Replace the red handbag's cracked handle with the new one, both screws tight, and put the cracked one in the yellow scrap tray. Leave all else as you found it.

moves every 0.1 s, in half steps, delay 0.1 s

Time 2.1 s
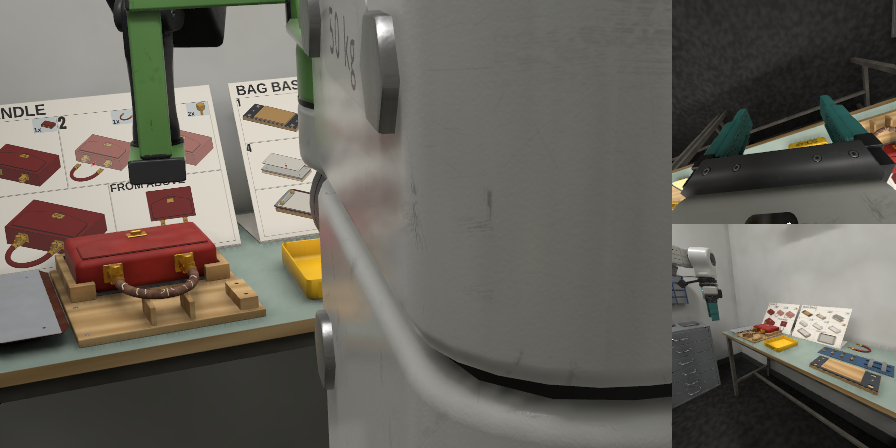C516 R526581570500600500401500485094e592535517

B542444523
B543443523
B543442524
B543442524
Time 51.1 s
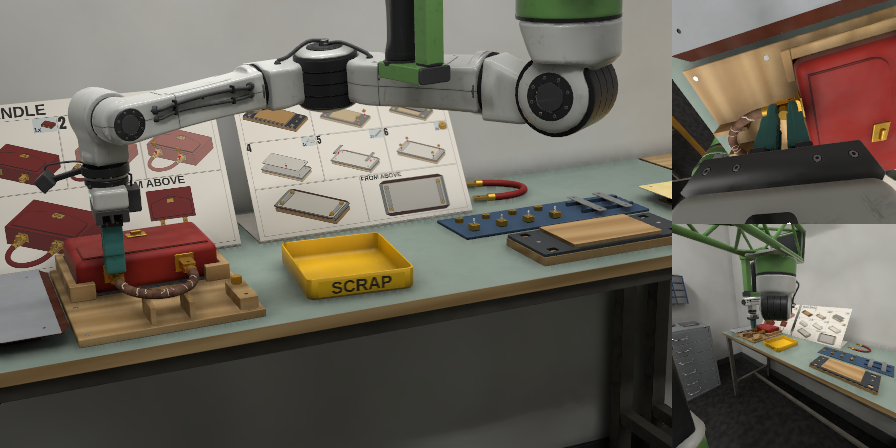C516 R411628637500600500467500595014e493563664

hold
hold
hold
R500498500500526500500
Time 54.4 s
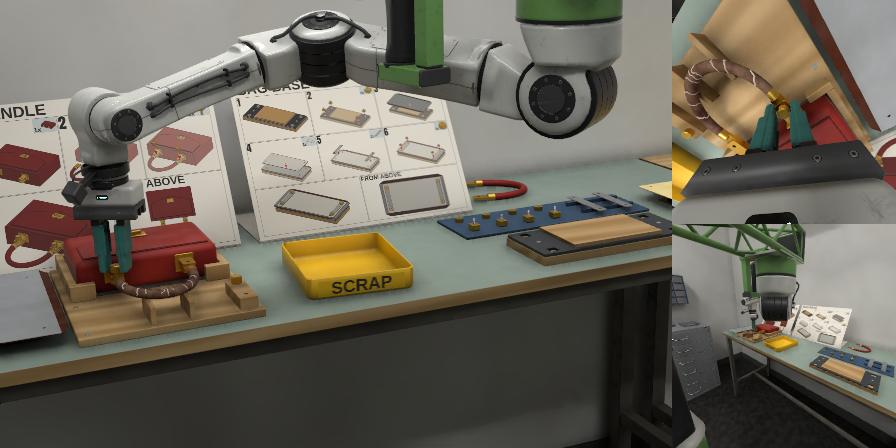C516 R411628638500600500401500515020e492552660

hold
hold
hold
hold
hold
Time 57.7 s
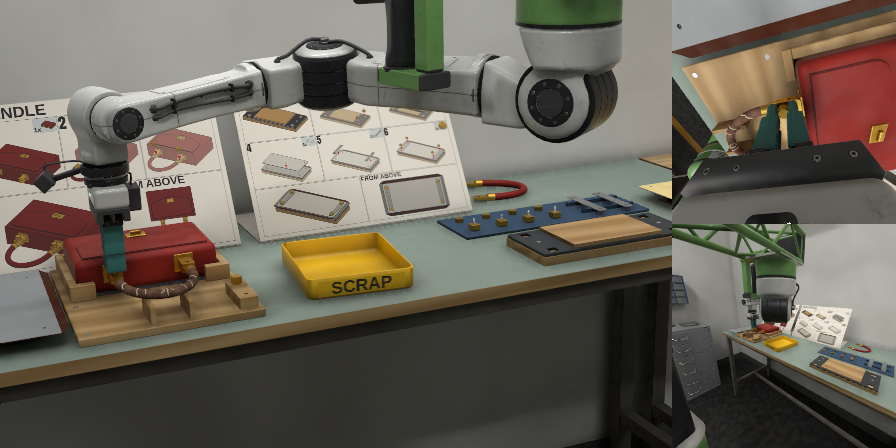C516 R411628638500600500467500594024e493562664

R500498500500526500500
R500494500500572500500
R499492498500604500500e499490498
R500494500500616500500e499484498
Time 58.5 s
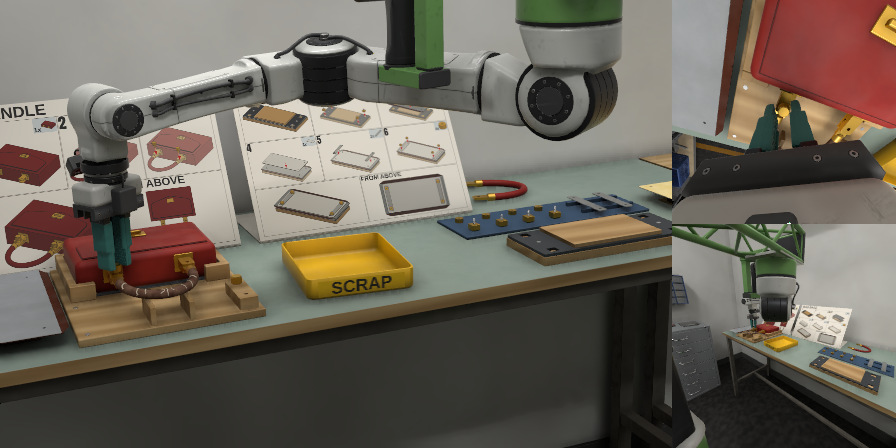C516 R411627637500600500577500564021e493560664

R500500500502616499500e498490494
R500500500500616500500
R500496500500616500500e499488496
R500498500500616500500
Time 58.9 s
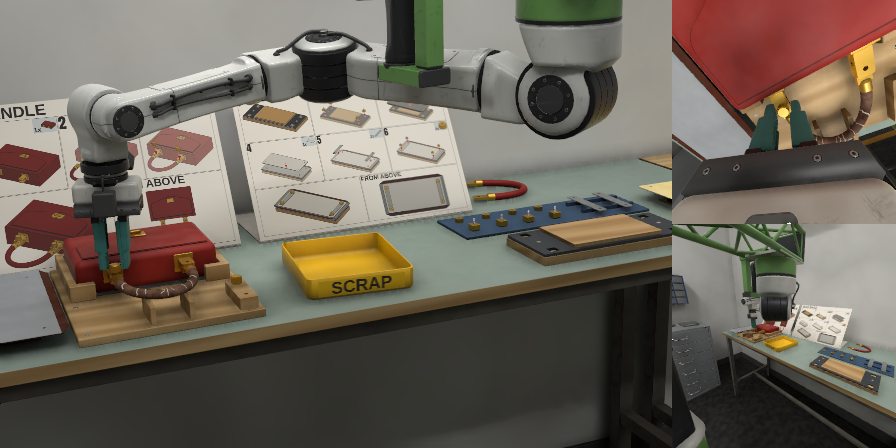C516 R411627637500600500599500483021e493558663

R500498500500616500500
R502500499500616500500e499492498
R502500499500616500500
R499498498500616500500e500488496
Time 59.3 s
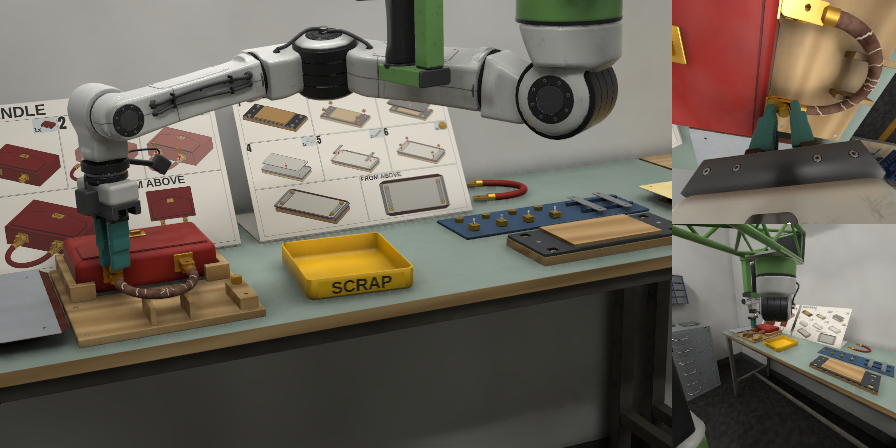C516 R411626637500600500551500414021e492557663

R500500500500616500500
R500498500500616500500e500486496
R502500499500616500500
R500498500500616500500e500488496
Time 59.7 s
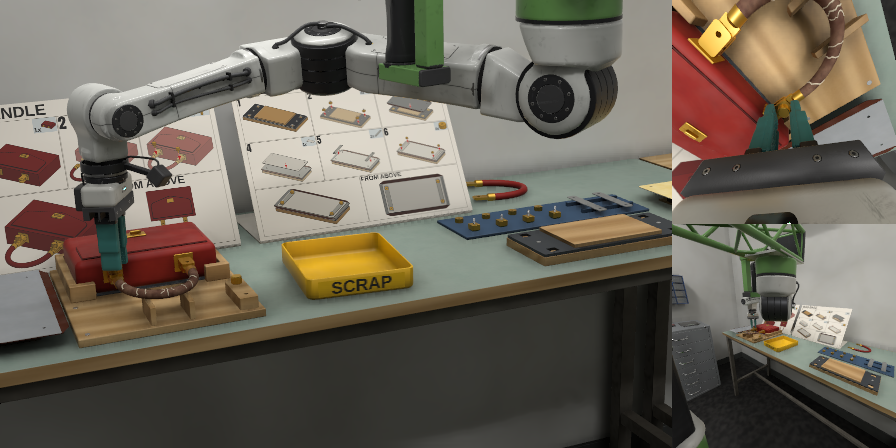C516 R411627638500600500468500405021e492554662

R500500500498616501500
R500498500500618500500e502484495
R500502500500616500500
R500506500500616500500e496486491
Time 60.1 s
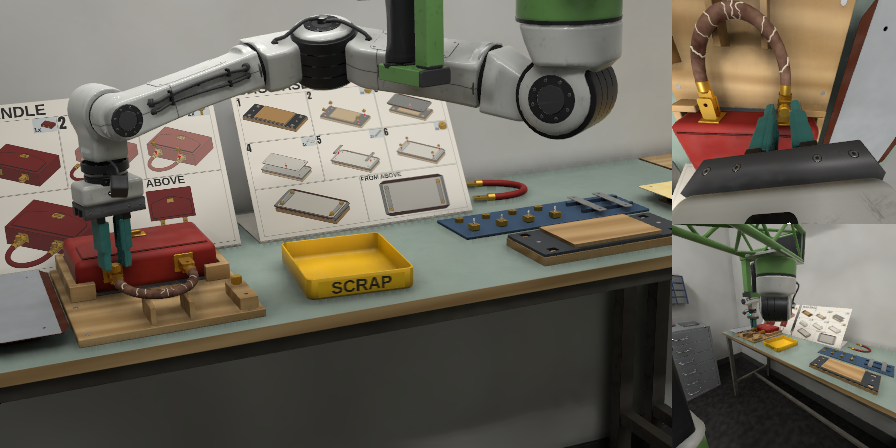C516 R411627637500600500407500464021e492552661

R501506502500590500500
R500500500500544500500
R502502499500512500500
hold
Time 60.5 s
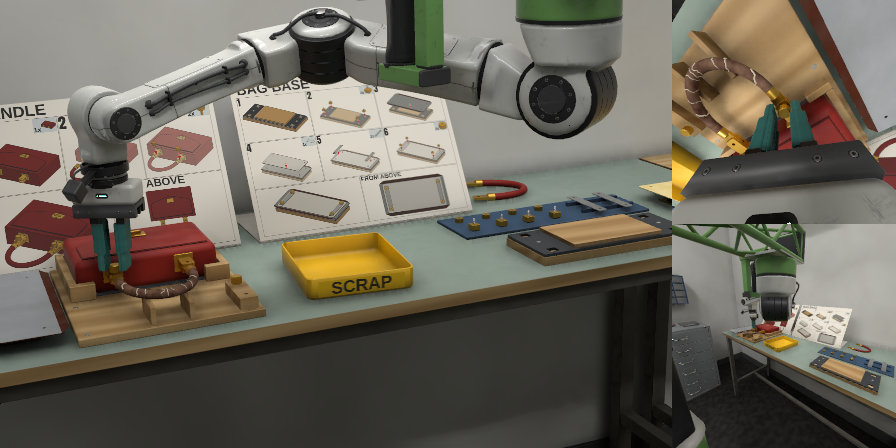C516 R411628638500600500401500515021e492551660

hold
R500498500500498500480
hold
R499498498500500500500
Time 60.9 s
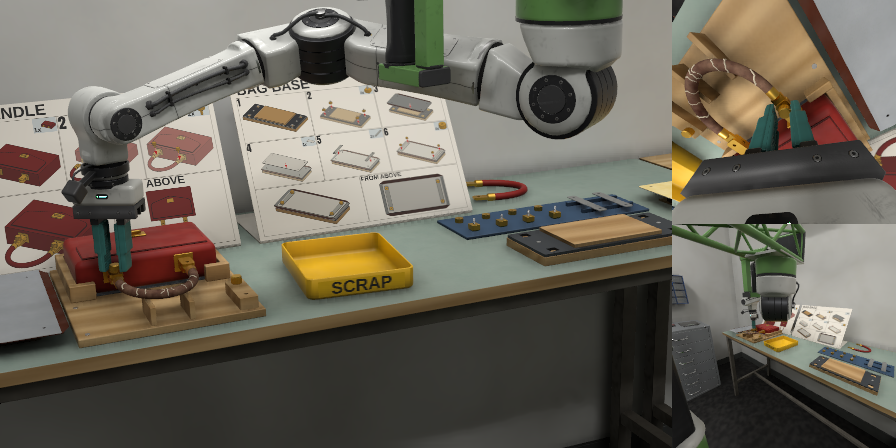C516 R411628638500600500401500515021e492551660

hold
R502500499
hold
R502500499500474500500
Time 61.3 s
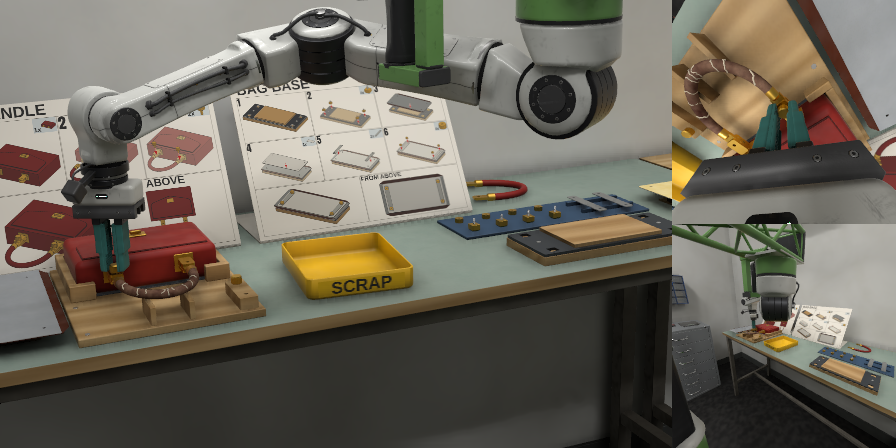C516 R411628638500600500401500515015e492551660

R502500499500428500500
R502500499500396500500e500512506
R502500499500384500500
R502500499500382500500e502508506
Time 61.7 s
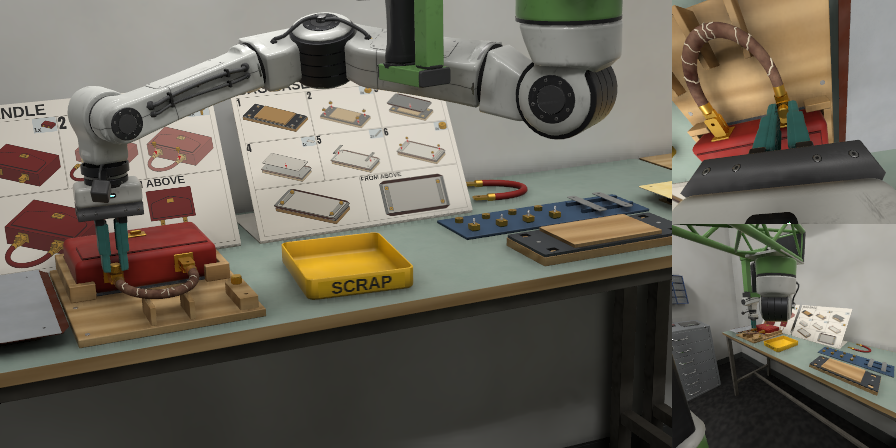C516 R411628637500600500413500451015e492553661

R502500499500384500500
R500500500500384500500
R500500500499382498500e500510500
R500500500500382500500
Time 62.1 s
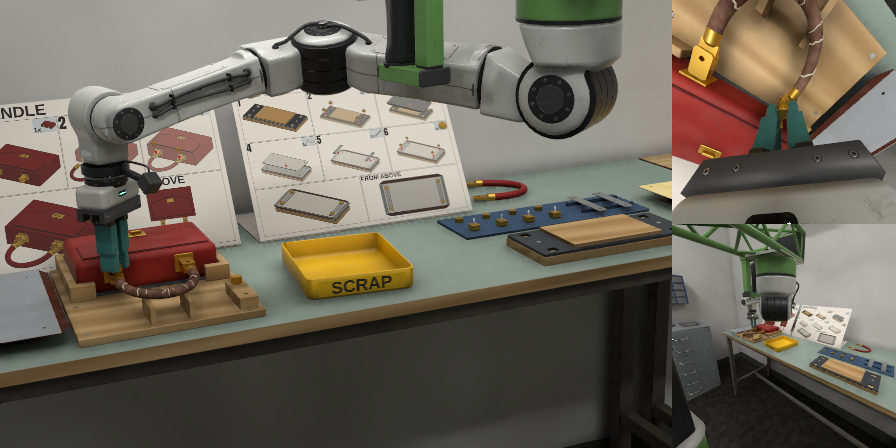C516 R411628637500600500482500402015e492556662

R500500500500384500500
R501500502500384500500e501508504
R501500502500384500500
R501500502500384500500
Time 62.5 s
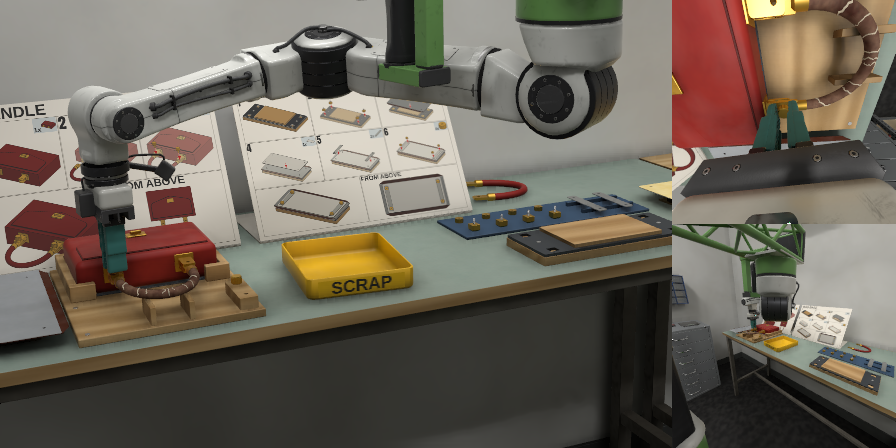C516 R411628637500600500571500430015e492558663

R501500502500384500500e501506502
R501498502500384500500
R501498502500384500500e501506502
R501498502500384500500
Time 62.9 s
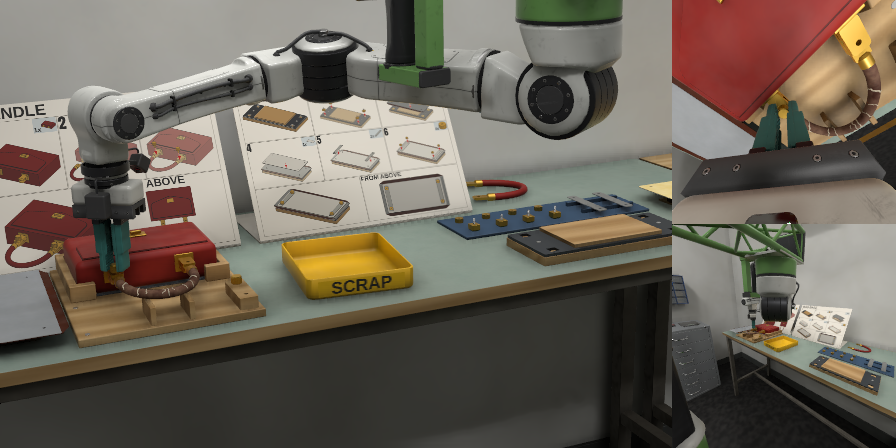C516 R411628637500600500600500498015e493559663

R501498502500386500500e500502500
R501498502500386500500
R499498503500384500500
R498498501501384502500e501506502
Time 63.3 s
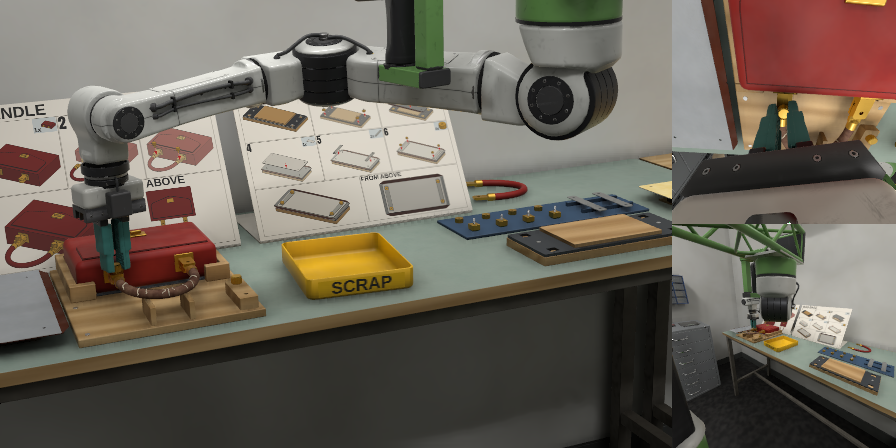C516 R411628637500600499567500574015e493561663

R500498500501384502500
R500498500500384500500e499498498
R500498500500384500500
R500498500500408500510
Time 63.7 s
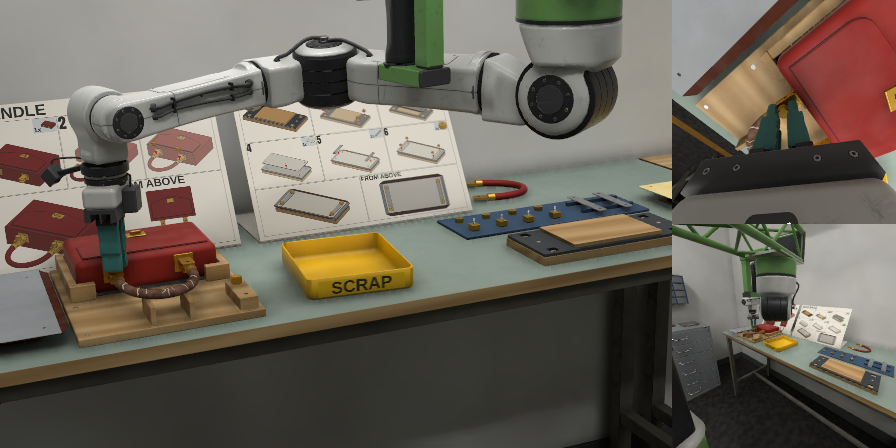C516 R411627637500600500487500599015e493562664

R500498500500454500506
hold
hold
hold
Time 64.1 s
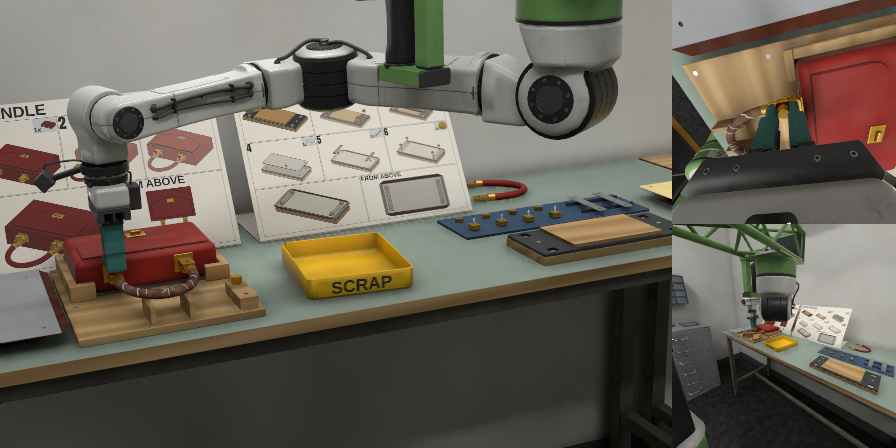C516 R411627638500600500467500594021e493563664

hold
R502498499500526500500e500490500
R500496500500572500500
R500494500500604500500
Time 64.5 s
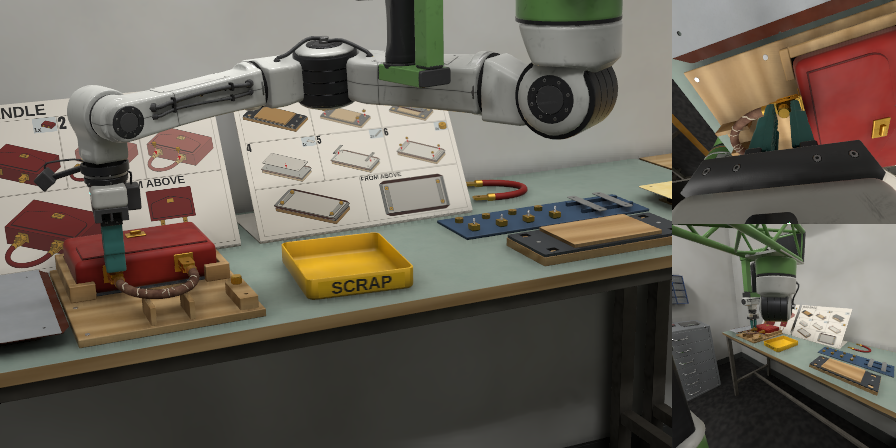C516 R411627637500600500491500600021e493561663

R500496500500616500500e499490498
R500498500500616500500
R499498498500616500500
R500500500500616500500e500496500
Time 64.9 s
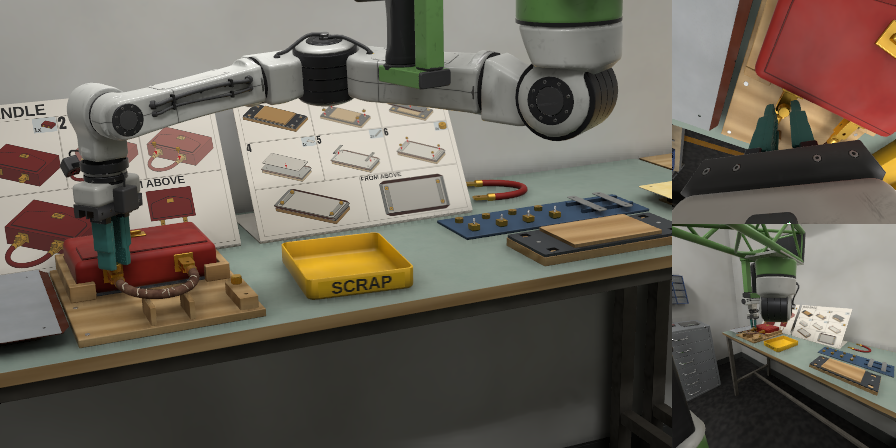C516 R411627637500600500570500572021e493561663

R500500500500616500500
R500500500502616499500e501492497
R502500499500616500500
R500498500500616500500e501486497
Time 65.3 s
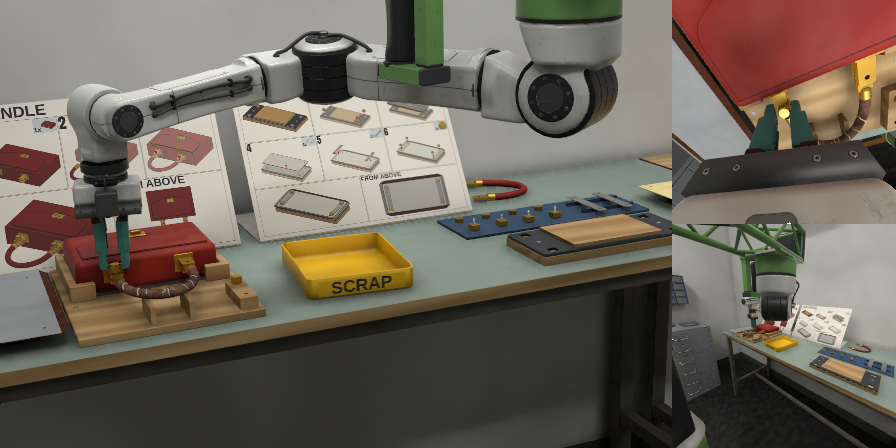C516 R411627637500600500598500483021e493559663

R500500500500616500500
R499496498500616500500
R502498499500616500500e497492497
R500500500500616500500
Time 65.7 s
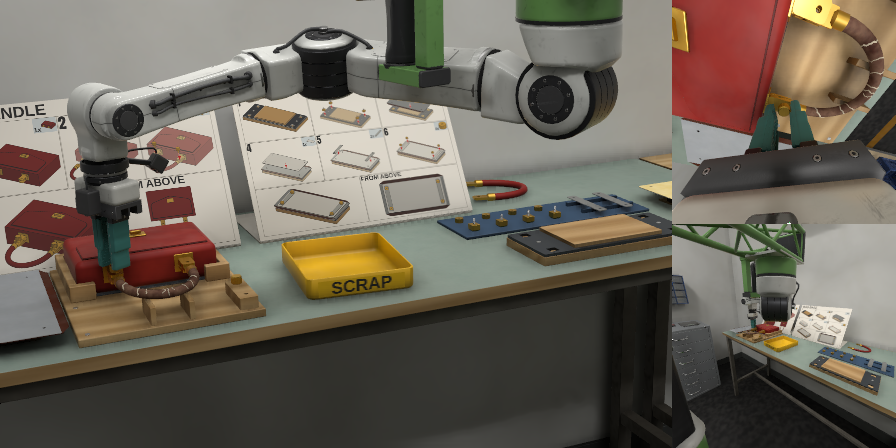C516 R411627637500600500551500414021e492557663

R500500500500616500500e498486494
R500500500500616500500
R500498500500616500500e498488494
R502500499498616501500
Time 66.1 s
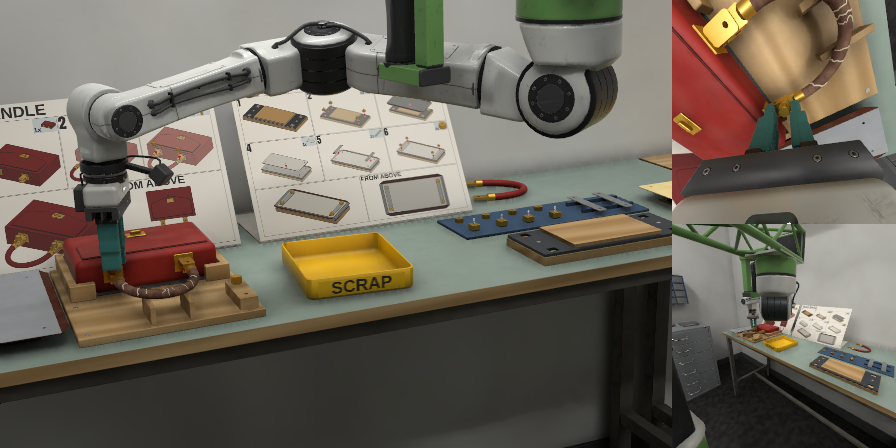C516 R411627637500600500477500403021e492555662

R500498500500616500500e500488496
R500498500500618500500
R499498498500616500500e502482493
R503502501500616500500
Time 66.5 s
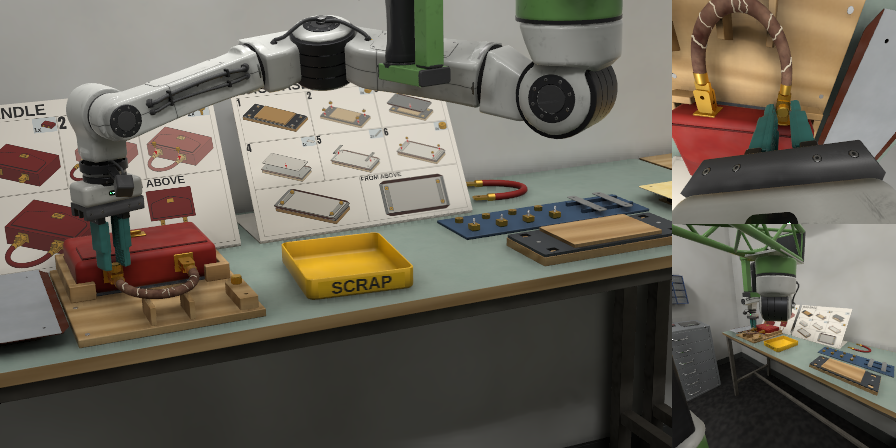C516 R411627637500600500411500454021e492552661

R500504500500616500500
R500506500500590500500e497492493
R500502500500544500500
hold
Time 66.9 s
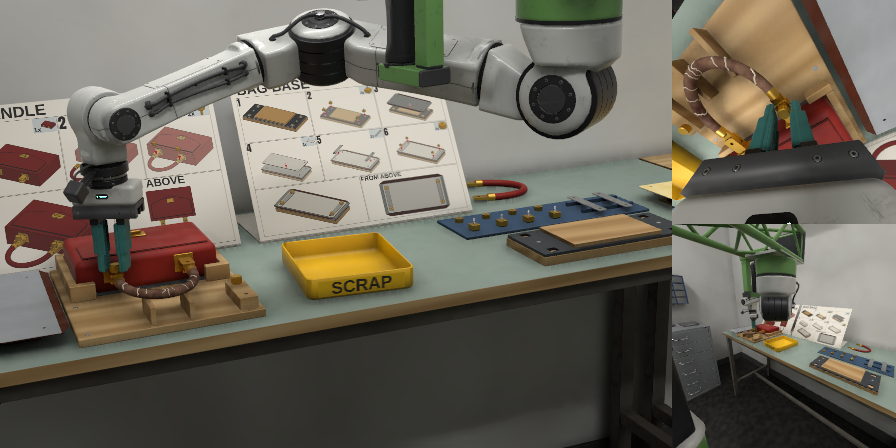C516 R411628637500600500401500516021e492550659

hold
R502500499500500500480
hold
hold
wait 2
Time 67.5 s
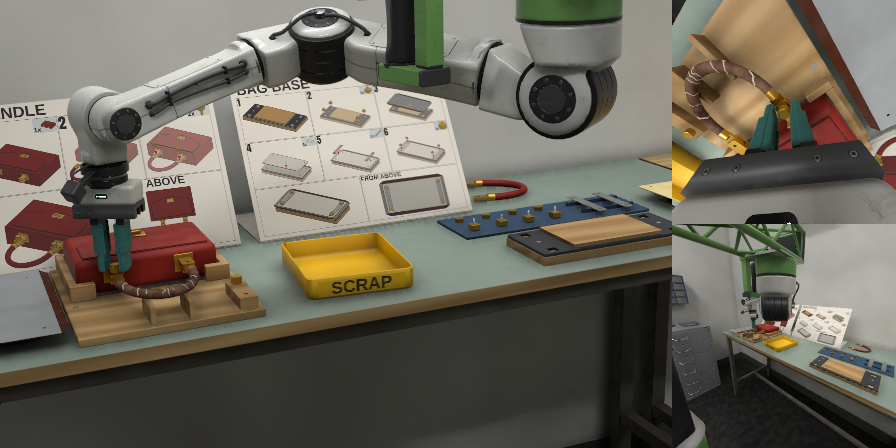C516 R411628637500600500401500516016e492550660

hold
R500498500500492500500
R500498500500452500500
R500498500500408500500e500510504
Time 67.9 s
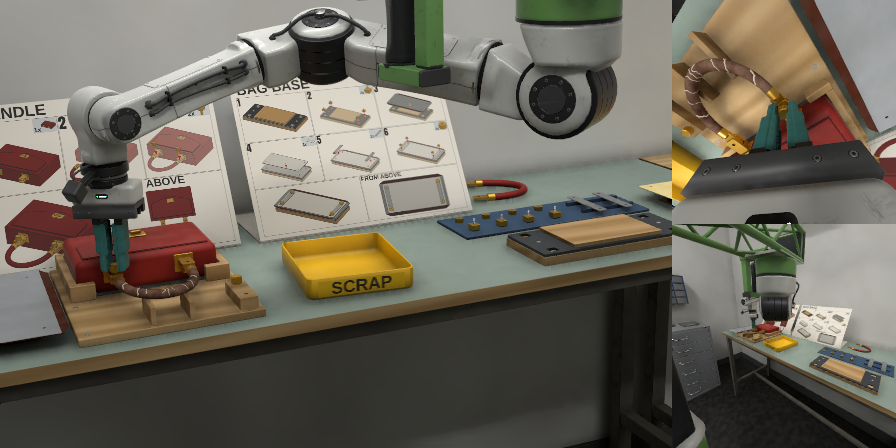C516 R411628637500600500400500491014e492551660

R500498500500388500500
R500498500500384500500e502510506
R500498500498384501500
R500498500498384501500e500512506
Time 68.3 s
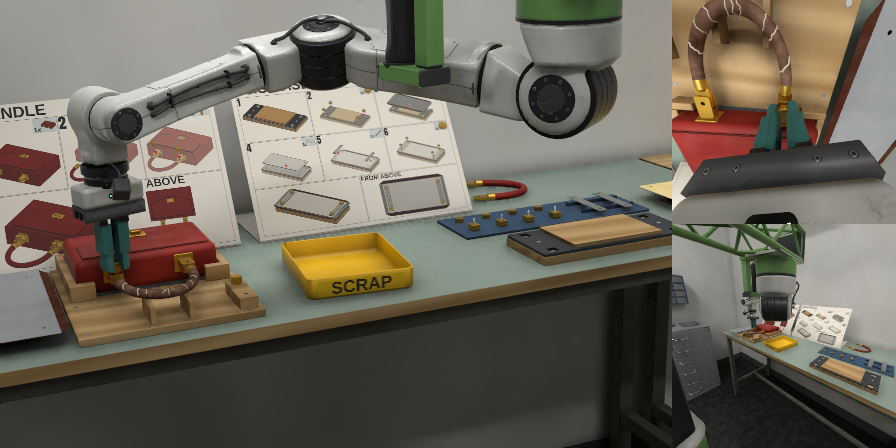C516 R411628637500600500433500426014e492554661

R500498500500384500500
R500498500500384500500e501508502
R500498500500384500500
R500498500500384500500e501508502
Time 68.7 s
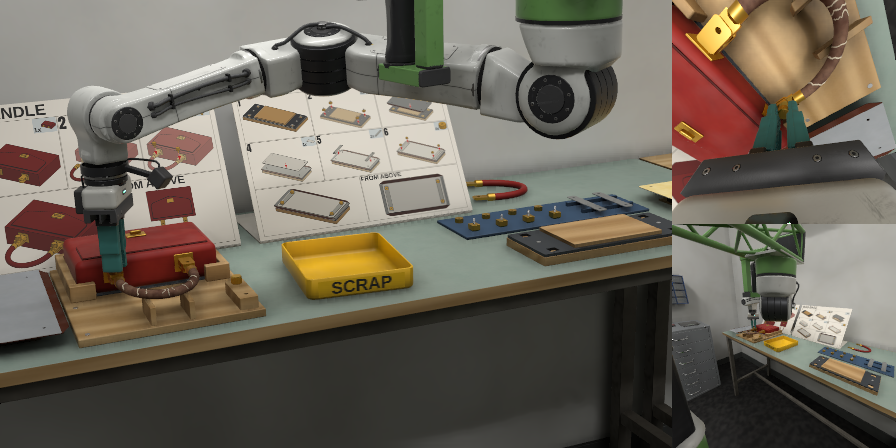C516 R411628637500600500513500401014e492556662

R500498500500384500500
R500498500500384500500e501508502
R500498500500384500500
R500498500500384500500e501508502
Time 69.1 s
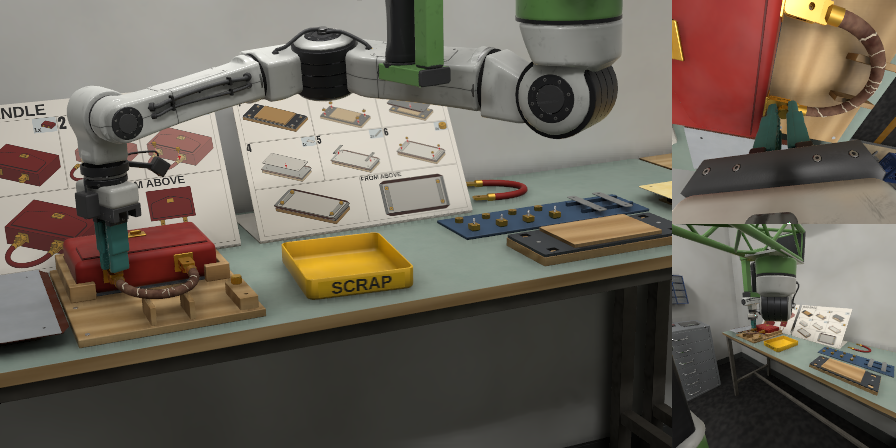C516 R411628637500600500589500455014e492559663

R500498500500384500500
R500498500500384500500e500502500
R500498500500384500500
R500498500500384500500e500502500
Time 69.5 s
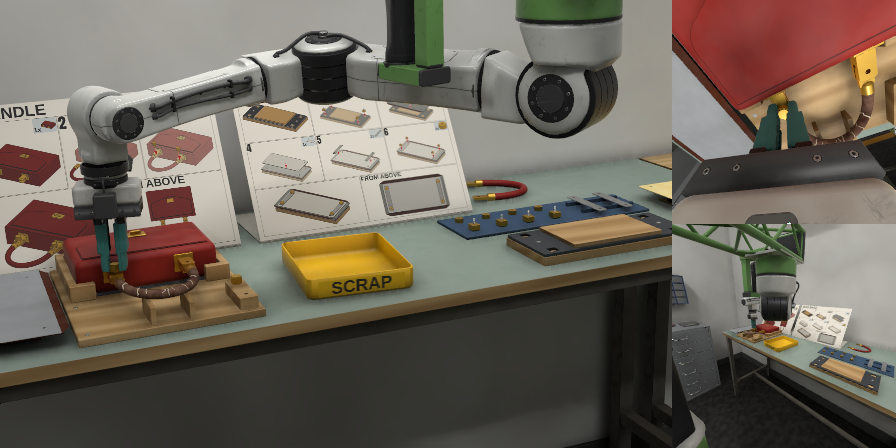C516 R411628637500600500596500529014e492560663

R500498500500384500500
R500498500500384500500
R500498500500384500500e500502500
R500498500500384500500
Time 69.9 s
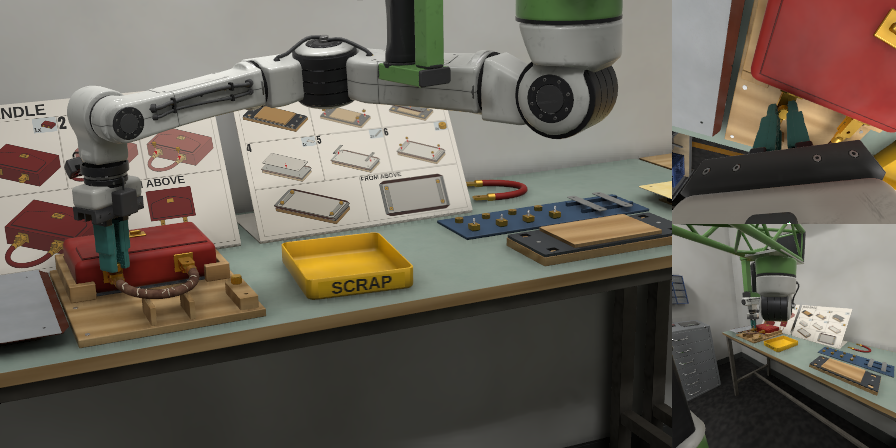C516 R411628637500600500540500592014e493561663

R500498500500384500500
R500498500500392500510e500500500
R500498500500432500506
R500498500500474500500
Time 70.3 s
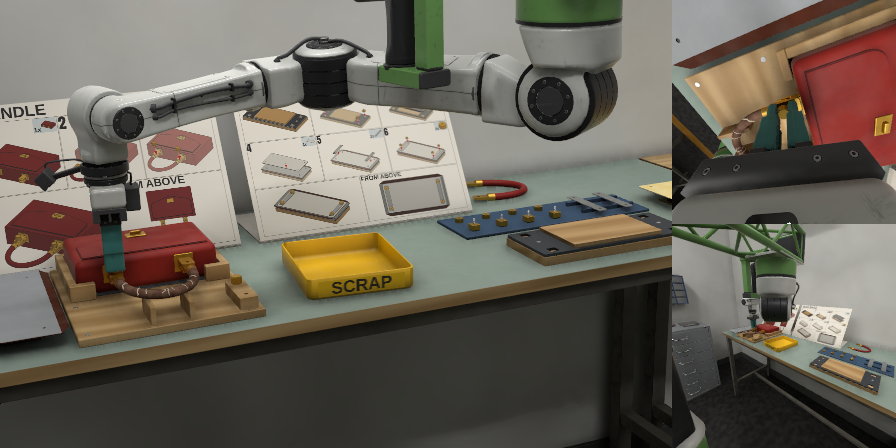C516 R411627637500600500470500595014e493562663

hold
hold
hold
R502498499500510500500
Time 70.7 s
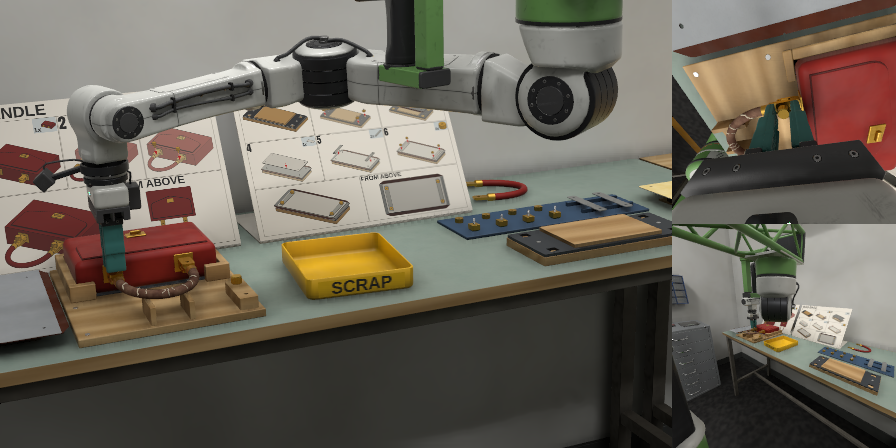C516 R411627637500600500468500595020e493562663

R502496499500550500500
R500496500500592500500
R500498500500612500500e499492498
R500498500500614500500
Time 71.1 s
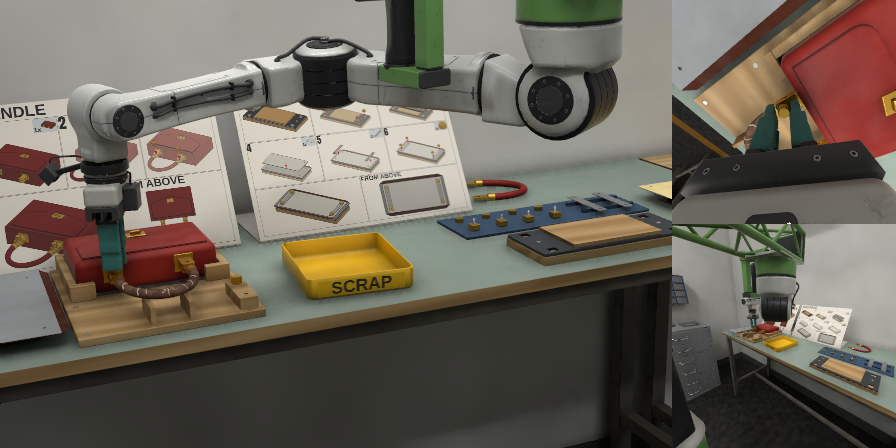C516 R411627637500600500524500597020e493561663

R499498498500616500500e499490496
R502500499500616500500
R502498499500616500500e500492500
R500500500500616500500
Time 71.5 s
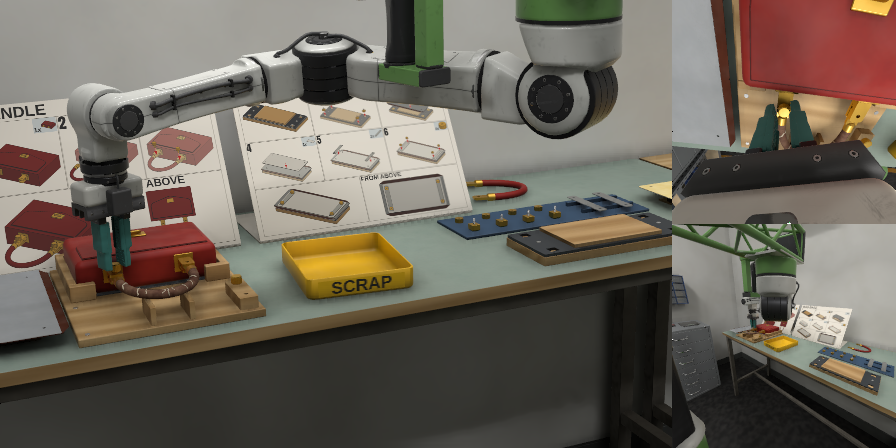C516 R411627637500600500589500545020e493560663

R500500500500616500500e499494498
R500498500500616500500
R500498500500616500500e499488496
R500500500500616500500
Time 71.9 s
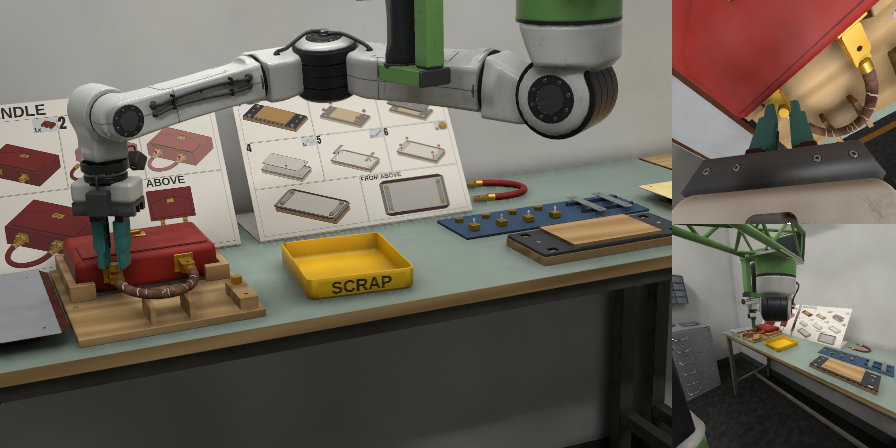C516 R411627637500600500592500461020e492558663

R500498500500616500500e499490496
R502500499500616500500
R502498499500616500500e499492498
R500498500500616500500e500486496
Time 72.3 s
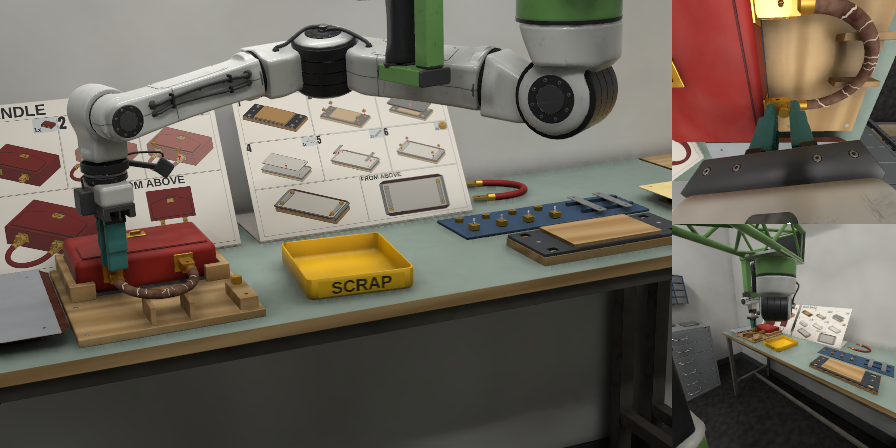C516 R411627637500600500530500405020e492557662

R500498500500616500500
R500500500500616500500e498490494
R500500500500616500500
R500498500498616501500e499486496
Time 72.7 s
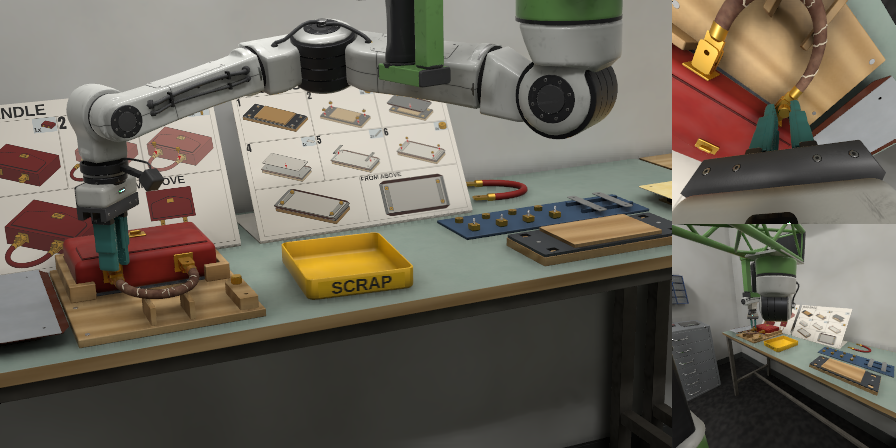C516 R411627637500600500438500421020e492554661

R502500499498616501500
R502498499500616500500e500484496
R500504500500616500500
R500504500500610500500
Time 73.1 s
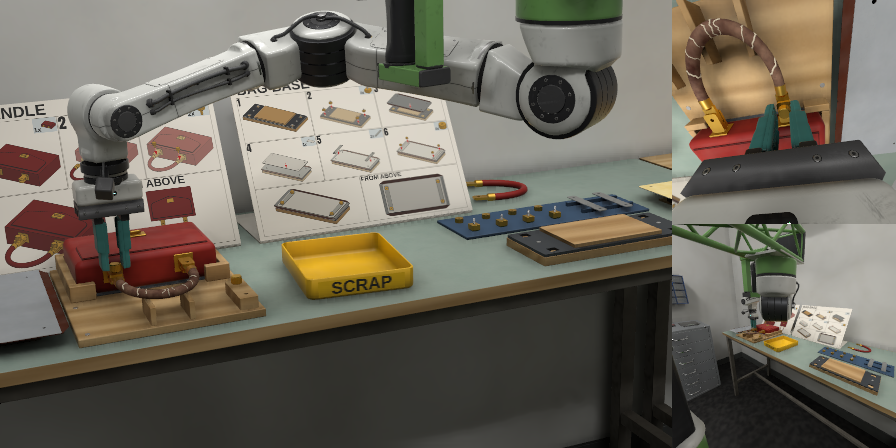C516 R411627637500600500401500486020e492551660

R500504500500568500500e500492496
R500500500500524500500
hold
R502500499500500500500
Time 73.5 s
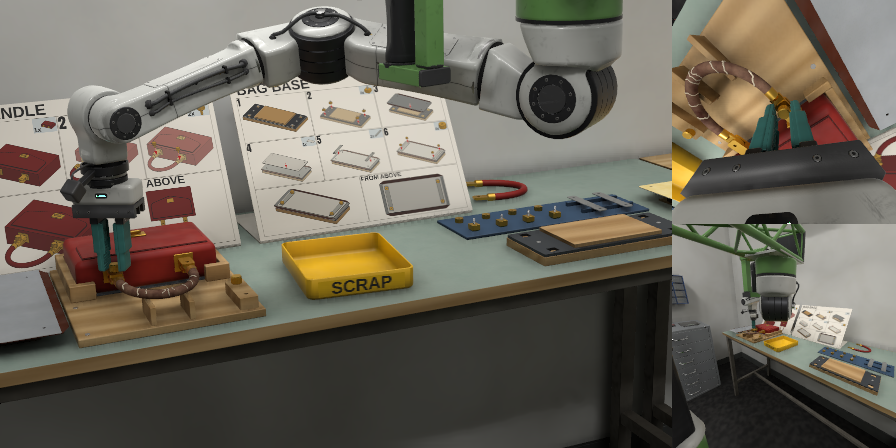C516 R411628637500600500401500516020e492550660

hold
hold
R500500500500500500480
hold
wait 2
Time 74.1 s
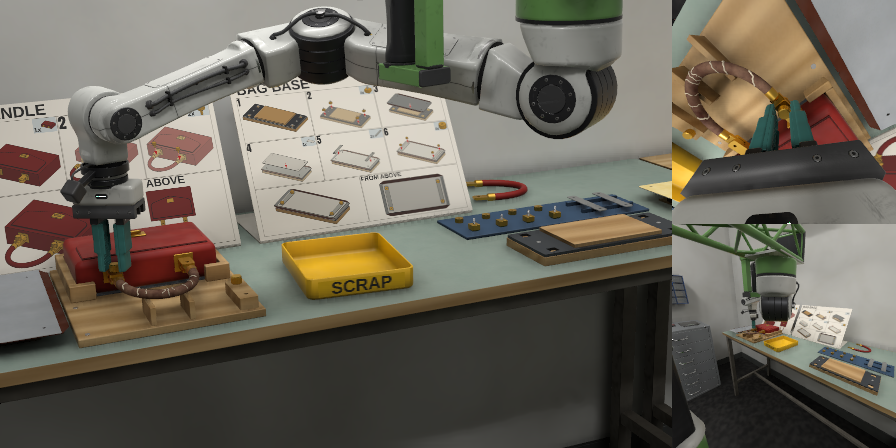C516 R411628637500600500401500516016e492550660

hold
hold
R500498500500492500500
R502498499500452500500
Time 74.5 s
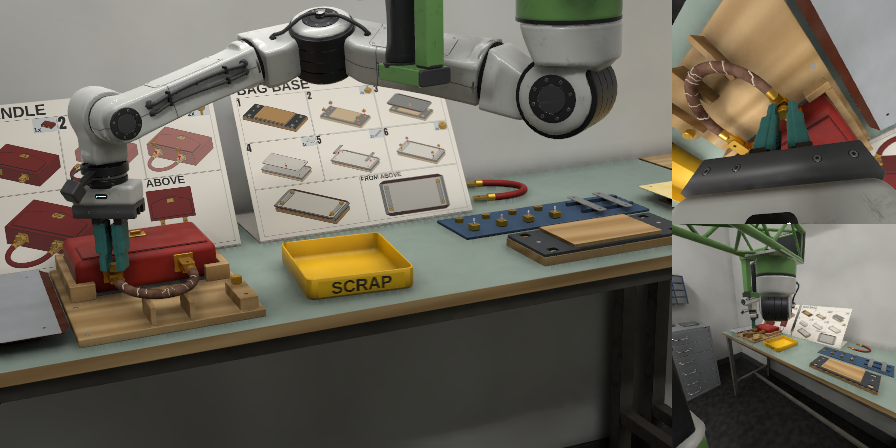C516 R411628637500600500400500510014e492551660

R502498499500408500500e500508504
R500498500500388500500
R500498500500384500500
R500498500500384500500e500514504
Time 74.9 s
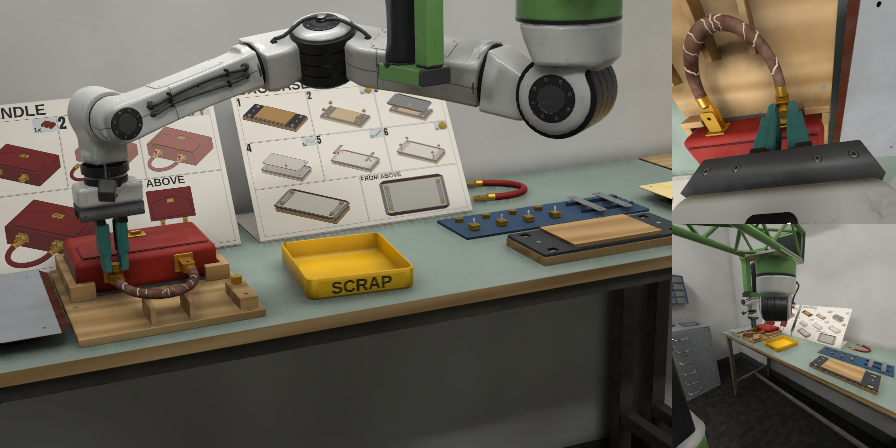C516 R411628637500600500425500434014e492554661

R500498500500386500500
R500498500500386500500e501506502
R500498500500384500500
R500498500500384500500e501508502
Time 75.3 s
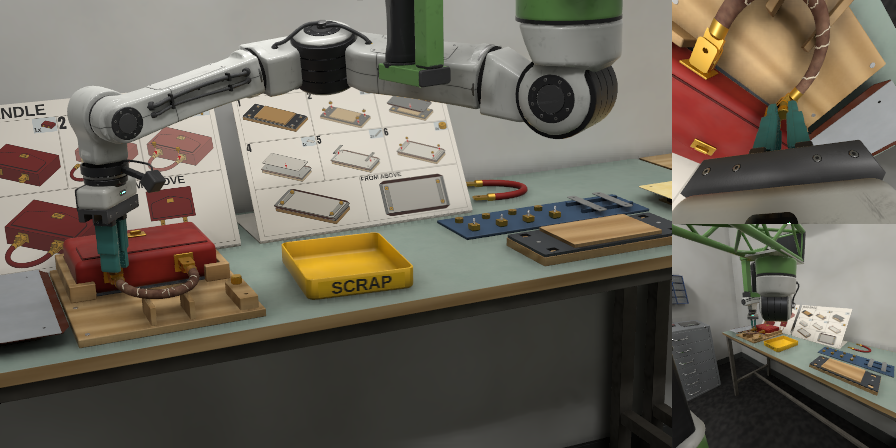C516 R411628637500600500491500400014e492556662

R500498500500384500500
R500498500500384500500e501508502
R500498500500384500500
R500500500500384500500e503508503
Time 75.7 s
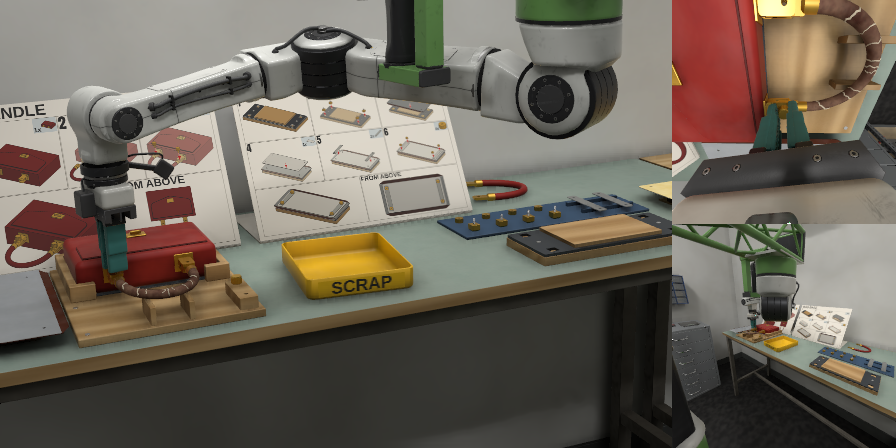C516 R411628637500600500570500428014e492558663

R500500500500384500500
R500500500500384500500e501508502
R500500500500384500500
R500500500500384500500e497504499
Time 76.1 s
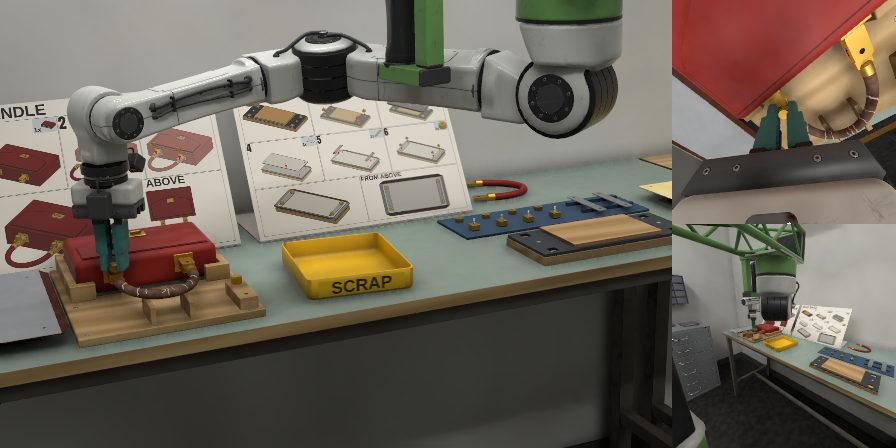C516 R411628637500600500600500506014e492560663

R500500500500384500500
R500500500500384500500e500502500
R500500500500384500500
R500500500500384500500
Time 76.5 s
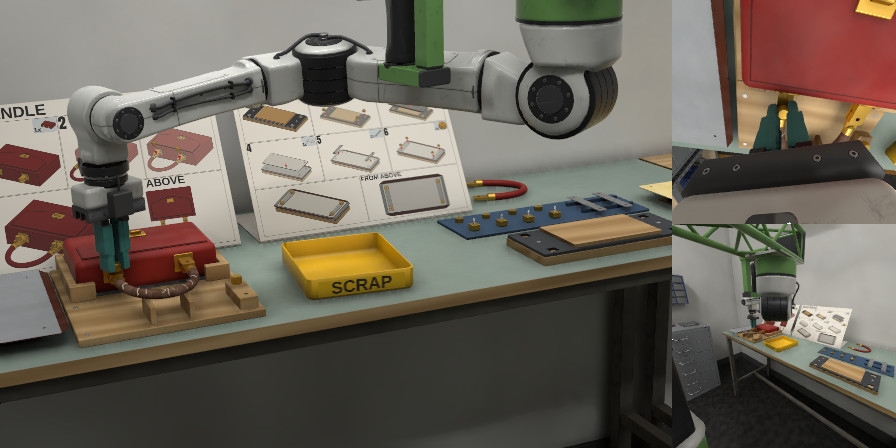C516 R411628637500600500560500580014e493561663

R500500500500384500500e500502500
R500500500500384500500
R500498500500392500500
R500492500500432500500
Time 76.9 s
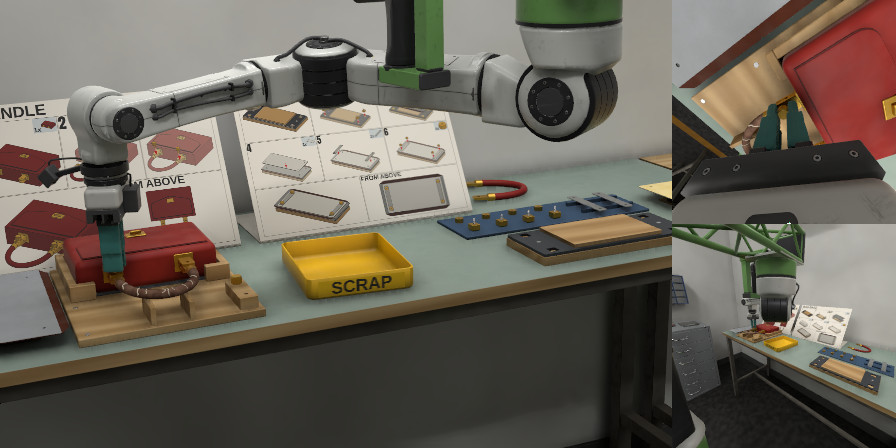C516 R411627637500600500480500598014e493562664

R500486500e500488500
R500478500500496500500
R500472500
R502474499
